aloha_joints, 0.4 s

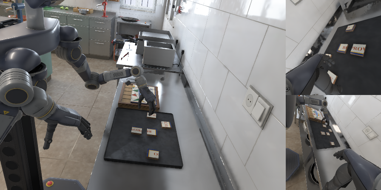R joints 102 61 -37 127 112 -114 -17, 243 -318 274, 0 0 -100, 74 67 0, 96, tips 15 -12 123, 21 106 124, 4 106 125, -13 107 122, -28 104 102. L joints 59 42 -60 92 56 -79 -29, 510 251 67, -2 2 -100, -78 63 3, 72, tips 15 -3 124, 24 -90 126, 6 -90 125, -10 -40 65, -21 -39 60. Torso joints 591. Base. Camera 434 -831 715, 4 89 -45, 99 2 12
[1.035, 0.730, -1.050, 1.600, 0.969, -1.387, -0.505, 0.75, 0.015, -0.003, 0.124, 0.024, -0.090, 0.126, 0.006, -0.090, 0.125, -0.010, -0.040, 0.065, -0.021, -0.039, 0.060, 1.776, 1.062, -0.644, 2.211, 1.959, -1.992, -0.291, 1.00, 0.015, -0.012, 0.123, 0.021, 0.106, 0.124, 0.004, 0.106, 0.125, -0.013, 0.107, 0.122, -0.028, 0.104, 0.102, 0.591, 0.000, 0.000, 0.000]

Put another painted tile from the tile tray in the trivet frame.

[0.732, 0.666, -1.087, 1.660, 0.460, -1.317, 0.258, 0.75, 0.015, -0.003, 0.124, 0.024, -0.090, 0.126, 0.006, -0.090, 0.125, -0.010, -0.040, 0.066, -0.022, -0.039, 0.059, 1.776, 1.063, -0.643, 2.211, 1.961, -1.992, -0.290, 1.00, 0.015, -0.012, 0.123, 0.021, 0.106, 0.124, 0.004, 0.106, 0.125, -0.013, 0.107, 0.122, -0.028, 0.104, 0.102, 0.590, 0.000, 0.000, 0.000]
